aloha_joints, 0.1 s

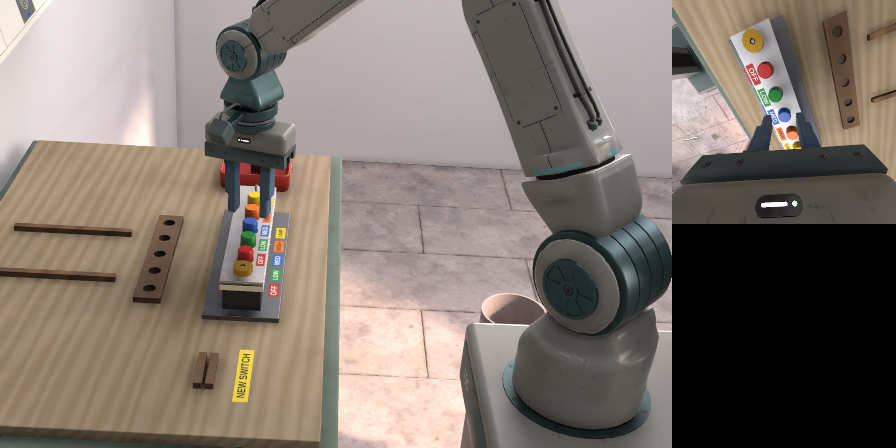R joints 46 29 10 104 -7 48 74, 450 -310 983, 0 0 -100, 96 -29 0, 34. Torso joints 545. Base. Camera 378 915 1661, -3 -87 -50, -100 1 5
[0.808, 0.498, 0.176, 1.812, -0.117, 0.842, 1.291, 0.31, 0.545, 0.000, 0.000, 0.000]

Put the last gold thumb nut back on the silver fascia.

[0.950, 0.560, 0.298, 1.723, -0.207, 0.888, 0.769, 0.31, 0.545, 0.000, 0.000, 0.000]
